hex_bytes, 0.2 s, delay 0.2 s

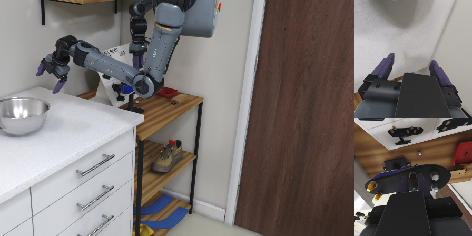R -162 568 2087, 1 100 0, 47 0 88, 27. L -499 544 1667, -48 83 30, -73 -56 39, 94. Base. Camera 787, 3 37 93, 100 -7 0

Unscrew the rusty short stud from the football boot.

800800800800800800FFF800800800800800800000800800800
